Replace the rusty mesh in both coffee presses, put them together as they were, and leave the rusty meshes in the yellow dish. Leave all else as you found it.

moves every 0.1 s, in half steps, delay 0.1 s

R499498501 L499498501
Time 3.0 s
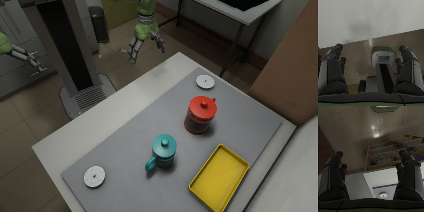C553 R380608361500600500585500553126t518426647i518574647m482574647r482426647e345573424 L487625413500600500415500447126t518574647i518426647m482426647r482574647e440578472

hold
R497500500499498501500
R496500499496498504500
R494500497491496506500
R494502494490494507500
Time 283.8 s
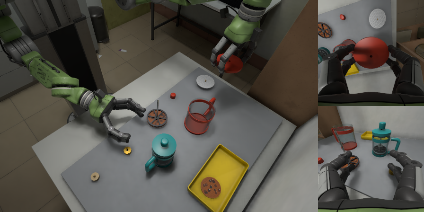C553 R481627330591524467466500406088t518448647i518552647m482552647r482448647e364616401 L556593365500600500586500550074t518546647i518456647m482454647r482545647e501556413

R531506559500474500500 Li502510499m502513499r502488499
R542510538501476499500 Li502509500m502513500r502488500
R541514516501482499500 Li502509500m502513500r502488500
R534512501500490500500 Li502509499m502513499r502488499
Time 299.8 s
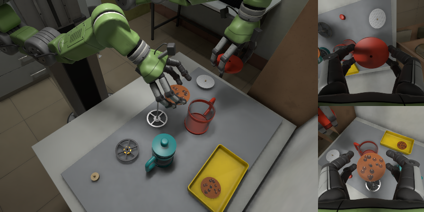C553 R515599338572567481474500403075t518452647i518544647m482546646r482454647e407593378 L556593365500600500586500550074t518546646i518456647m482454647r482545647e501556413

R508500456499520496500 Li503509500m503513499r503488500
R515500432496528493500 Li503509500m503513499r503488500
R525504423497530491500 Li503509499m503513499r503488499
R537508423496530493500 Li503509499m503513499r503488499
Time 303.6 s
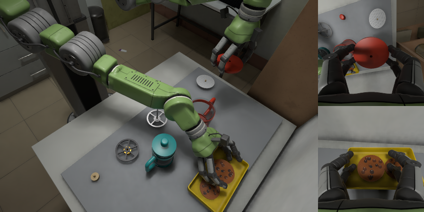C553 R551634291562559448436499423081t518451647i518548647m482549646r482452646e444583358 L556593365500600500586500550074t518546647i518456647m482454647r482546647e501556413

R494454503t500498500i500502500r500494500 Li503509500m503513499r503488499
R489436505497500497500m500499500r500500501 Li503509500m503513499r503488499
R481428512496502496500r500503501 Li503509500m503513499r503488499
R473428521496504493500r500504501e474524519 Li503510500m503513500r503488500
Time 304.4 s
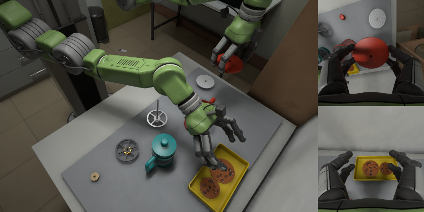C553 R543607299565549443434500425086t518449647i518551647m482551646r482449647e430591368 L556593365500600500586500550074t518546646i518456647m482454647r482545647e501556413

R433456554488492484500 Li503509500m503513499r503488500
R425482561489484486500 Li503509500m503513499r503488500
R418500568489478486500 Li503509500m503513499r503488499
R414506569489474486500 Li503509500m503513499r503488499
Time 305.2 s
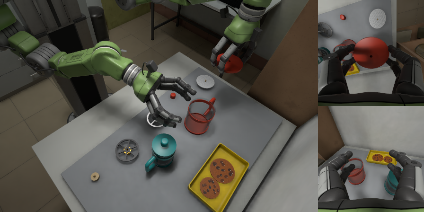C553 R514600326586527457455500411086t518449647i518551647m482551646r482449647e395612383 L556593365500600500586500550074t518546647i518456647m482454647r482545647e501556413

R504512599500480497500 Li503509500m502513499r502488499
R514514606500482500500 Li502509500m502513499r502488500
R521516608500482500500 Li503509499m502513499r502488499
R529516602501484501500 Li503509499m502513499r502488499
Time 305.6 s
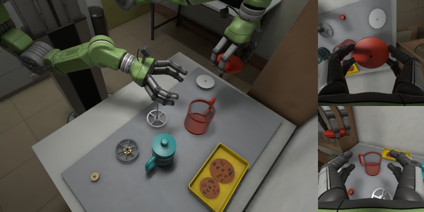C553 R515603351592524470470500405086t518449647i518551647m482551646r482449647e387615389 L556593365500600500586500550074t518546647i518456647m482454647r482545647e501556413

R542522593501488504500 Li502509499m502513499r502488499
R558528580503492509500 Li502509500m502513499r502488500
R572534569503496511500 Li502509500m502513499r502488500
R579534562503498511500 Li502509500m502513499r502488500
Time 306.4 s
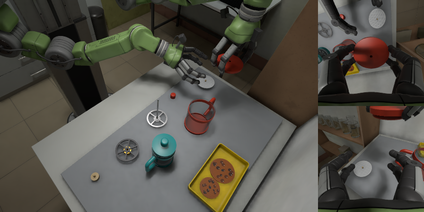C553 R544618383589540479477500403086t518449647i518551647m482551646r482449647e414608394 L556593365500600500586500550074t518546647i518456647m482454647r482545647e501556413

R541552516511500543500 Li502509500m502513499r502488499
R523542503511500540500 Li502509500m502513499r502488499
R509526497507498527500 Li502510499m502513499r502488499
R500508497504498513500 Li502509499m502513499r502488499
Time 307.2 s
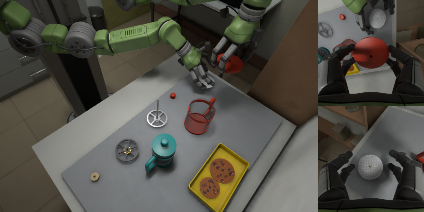C553 R552629386572567483478500403086t518449647i518551647m482551646r482449647e429597394 L556593365500600500586500550074t518546646i518456647m482454647r482545647e501556413

R499506501t500499500i500501500 Li502510500m502513499r502488500
R497516503 Li502509499m502513499r502488499
R499522504 Li502509499m502513499r502488499
R500522503 Li502509499m502513499r502488499
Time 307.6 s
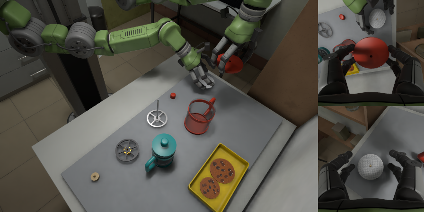C553 R552631386572567483478500403087t518449647i518551647m482551646r482449647e429598394 L556593365500600500586500550074t518546647i518456647m482454647r482546647e501556413

R500514500 Li502509500m502513499r502488499
R500504500 Li502509500m502513499r502488499
Li502509500m502513499r502488499
Li502509499m502513499r502488499
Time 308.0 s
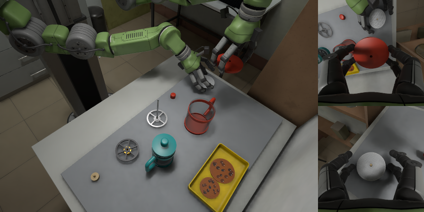C553 R553635386572567483478500403087t518448647i518551647m482551646r482449647e430599394 L556593365500600500586500550074t518546647i518456647m482454647r482545647e501556413

Li502509499m502513499r502488499
Li502509499m502513499r502488499
Li502509500m502513499r502488500
Li502509500m502513499r502488500
R496498499 Li502509500m502513499r502488500
Li502509500m502513499r502488499
Li502509499m502513499r502488499
Li502509499m502513499r502488499
Rt500503500i500497500m500497500r500503500 Li502509499m502513499r502488499
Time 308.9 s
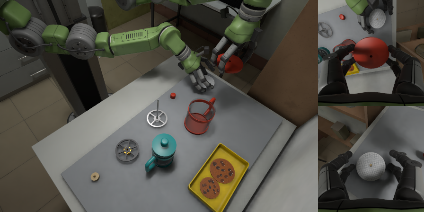C553 R552635386572567483478500403087t518448647i518551647m482551646r482449647e430599394 L556593365500600500586500550074t518546647i518456647m482454647r482545647e501556413

R499496501t500505500i500495500m500495500r500505500 Li502509500m502513499r502488499
Rm500495500r500505500 Li502509500m502513499r502488499
R499498501t500503500i500495500m500496500r500504500 Li502509500m502513499r502488499
Ri500497500m500497500 Li502509499m502513499r502488499
Rt500502500r500502500 Li502509499m502513499r502488499
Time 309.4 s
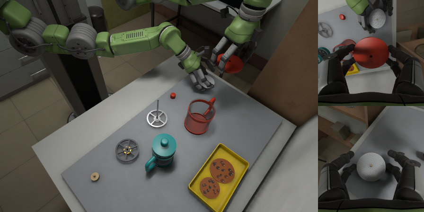C553 R553635386572567483478500403077t518453647i518547647m482546646r482454647e430598394 L556593365500600500586500550074t518546647i518456647m482454647r482545647e501556413

Rt500498500i500498500m500498500r500502500 Li502509499m502513499r502488499
Ri500499500 Li502509500m502513499r502488500
Li502509500m502513499r502488500
Li502509500m502513499r502488499
Li502509500m502513499r502488499
Li502509499m502513499r502488499
Li502509499m502513499r502488499
Li502509499m502513499r502488499
Li502509500m502513499r502488499
R497496500 Li502509500m502513499r502488499
R497490500 Li502509500m502513499r502488499
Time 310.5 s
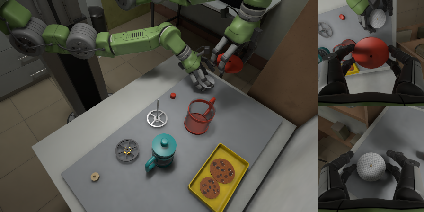C553 R553635386572567483478500403077t518452647i518544647m482546646r482454647e430598394 L556593365500600500586500550074t518546647i518456647m482454647r482545647e501556413

R497482500 Li502509500m502513499r502488500
R497474500 Li502509499m502513499r502488499
R496470499 Li502510499m502513499r502488499
R487466493 Li502509499m502513499r502488499
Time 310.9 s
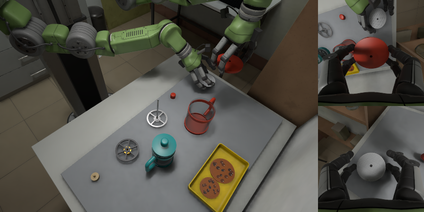C553 R553631386573567483478500403077t518452647i518544647m482546646r482454647e430597394 L556593365500600500586500550074t518546647i518456647m482454647r482545647e501556413

R478466485 Li502509500m502513499r502488500
R458474474500498500500 Li502509500m502513499r502488500
R440482461 Li502509500m502513499r502488500
R429484452500498500500 Li502509499m502512499r502488499
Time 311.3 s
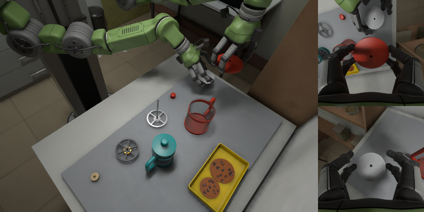C553 R546625382573567484478500402077t518452647i518544647m482546646r482454647e423599392 L556593365500600500586500550074t518546647i518456647m482454647r482546647e501556413

R427484451500498500500 Li502509499m502512499r502488499
R429482449500498500500 Li502509499m502513499r502488499
R430478448500498500500 Li502509500m502513499r502488499
R437470444499496501500 Li502509500m502513499r502488499
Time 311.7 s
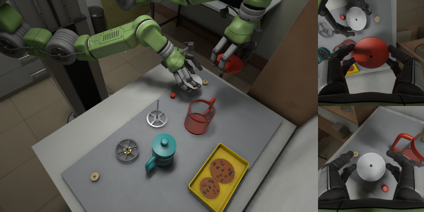C553 R531621371573566485480500402077t518452647i518544647m482546646r482454647e410602388 L556593365500600500586500550074t518546647i518456647m482454647r482545647e501556413

R445464440500496503500 Li502509500m502513499r502488499
R453458440501496501500 Li502510499m502513499r502488499
R460454441500496500500 Li502510499m502513499r502488499
R464452443 Li502510499m502513499r502488499
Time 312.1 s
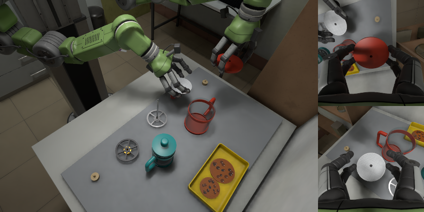C553 R521614360573567488483500401077t518452647i518544647m482546646r482454647e405601385 L556593365500600500586500550074t518546647i518456647m482454647r482545647e501556413

R467454446499498501500 Li502509500m502513499r502488499
R472462457500496500500 Li502509500m502513499r502488499
R479474470 Li502509500m502513499r502488500
R488488484 Li502509499m502513499r502488499
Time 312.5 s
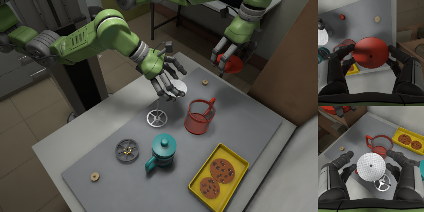C553 R514604349574566489486500401077t518452647i518544647m482546646r482454647e404598381 L556593365500600500586500550074t518546647i518456647m482454647r482545647e501556413

R496494496 Li502509499m502513499r502488499
Li502509499m502513499r502488499
Re520524492 Li502509500m502513499r502488500
Re520524492 Li502509500m502513499r502488500
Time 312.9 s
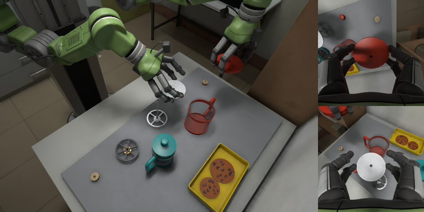C553 R513603347574567490486500401077t518452647i518544647m482546646r482454647e403597380 L556593365500600500586500550074t518546647i518456647m482454647r482545647e501556413

Li502509500m502513499r502488500
Re514514495 Li502509499m502513499r502488499
Re513512496 Li502509499m502513499r502488499
Re513512496 Li502509499m502513499r502488499
Li502509500m502513499r502488499
R497500503 Li502509500m502513499r502488499
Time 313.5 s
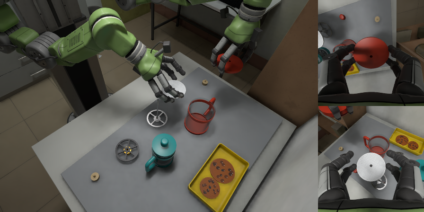C553 R513603347574567490486500401077t518452647i518544647m482546646r482454647e404598380 L556593365500600500586500550074t518546647i518456647m482454647r482545647e501556413

Re513514496 Li502509500m502513499r502488499
Re514512495 Li502509499m502513499r502488499
Li502509499m502513499r502488499
Li502509499m502513499r502488499
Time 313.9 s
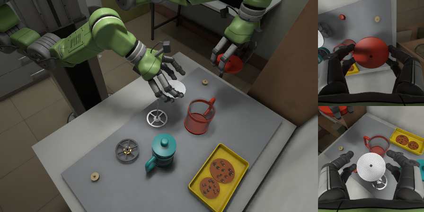C553 R513603347574567490486500401077t518452647i518544647m482546646r482454647e405600380 L556593365500600500586500550074t518546647i518456647m482454647r482545647e501556413

R492498497 Li502509500m502513499r502488499
R482498490 Li502509500m502513499r502488499
R468498481 Li502509500m502513499r502488499
R454500475 Li502510500m502513499r502488500
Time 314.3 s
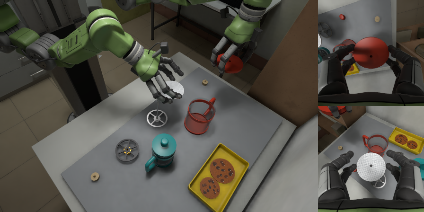C553 R511603345574567490486500401077t518452647i518544647m482546646r482454647e404600380 L556593365500600500586500550074t518546647i518456647m482454647r482545647e501556413

R452502474 Li502509499m502513499r502488499
R459504478 Li502509499m502513499r502488499
R472508485 Li502509499m502513499r502488499
R486514494 Li502509500m502513499r502488500
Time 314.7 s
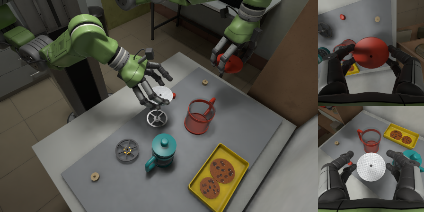C553 R501604340574566490486500401077t518452647i518544647m482546646r482454647e397602380 L556593365500600500586500550074t518546647i518456647m482454647r482545647e501556413

R496516499499500501500 Li502509500m502513499r502488500
R499514501 Li502509500m502513499r502488499
R499512501 Li502509500m502513499r502488499
R499510501 Li502509499m502513499r502488499
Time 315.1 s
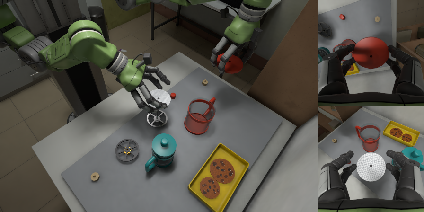C553 R501607340574567489486500401077t518452647i518544647m482546646r482454647e396603380 L556593365500600500586500550074t518546647i518456647m482454647r482545647e501556413

R496506501 Li502510499m502513499r502488499
R496502501 Li502509499m502513499r502488499
Li502509500m502513499r502488499
Li502509500m502513499r502488499
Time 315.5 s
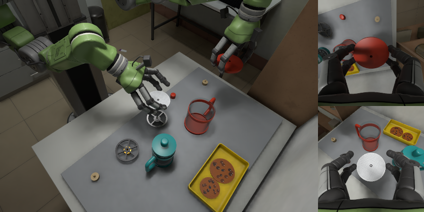C553 R501609340574567489486500401077t518452647i518544647m482546646r482454647e396603380 L556593365500600500586500550074t518546647i518456647m482454647r482545647e501556413

Li502509500m502513499r502488499
Li502509499m502513499r502488499
R499498501 Li502509499m502513499r502488499
R499500501 Li502509499m502513499r502488499
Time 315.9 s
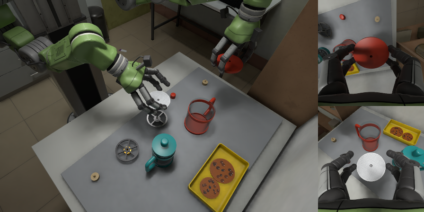C553 R501609340574567489486500401077t518452647i518544647m482546646r482454647e396603380 L556593365500600500586500550074t518546647i518456647m482454647r482545647e501556413

R499512501 Li502509500m502513499r502488500
R499526501 Li502509500m502513499r502488500
R499540501 Li502509500m502513499r502488500
R497548500 Li502509499m502512499r502488499
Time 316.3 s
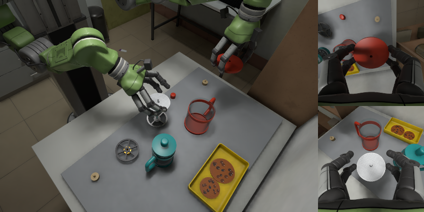C553 R501613340574567489486500401077t518452647i518544647m482546646r482454647e395605381 L556593365500600500586500550074t518546647i518456647m482454647r482546647e501556413

R496552501 Li502509499m502512499r502488499
R497552503 Li502509499m502513499r502488499
R499552501 Li502509500m502513499r502488499
R499550501 Li502509500m502513499r502488499
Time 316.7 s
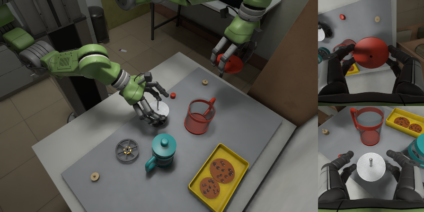C553 R501626340574567489486500401077t518452647i518544647m482546646r482454647e392610383 L556593365500600500586500550074t518546647i518456647m482454647r482545647e501556413

R499542501 Li502509500m502513499r502488499
R499534501 Li502510499m502513499r502489499
R497526503 Li502510499m502513499r502489499
R496518501 Li502510499m502513499r502488499
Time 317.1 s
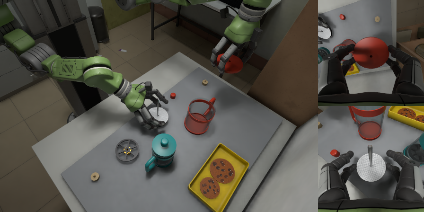C553 R501634340573567489486500401077t518452647i518544647m482546646r482454647e390613384 L556593365500600500586500550073t518546647i518456647m482454647r482546647e501556413

R497506500 Li502509500m502512499r502488500
R499502501 Li502509500m502512499r502488500
R499500501 Li502509500m502512499r502488500
Li502509499m502513499r502488499
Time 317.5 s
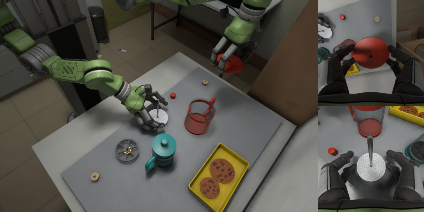C553 R501635340574567489486500401077t518452647i518544647m482546646r482454647e390613384 L556593365500600500586500550074t518546647i518456647m482454646r482546647e501556413

Li502509499m502513499r502488499
Li502509499m502513499r502488499
Rm500499500r500501500 Li502509500m502513499r502488499
Rt500498500i500504500m500502500r500498500 Li502509500m502513499r502488499
Rt500496500i500508500m500506500r500494500 Li502509500m502513499r502488499
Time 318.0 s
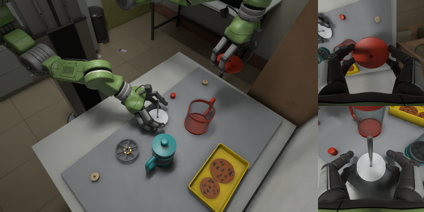C553 R501635340574567489486500401077t518452647i518544647m482546646r482454647e390613384 L556593365500600500586500550074t518546647i518456647m482454646r482545647e501556413

Rt500495500i500508500m500507500r500493500 Li502510499m502513499r502488499
Ri500506500 Li502510499m502513499r502488499
Li502509499m502513499r502488499
Li502509500m502513499r502488499
Li502509500m502512499r502488499
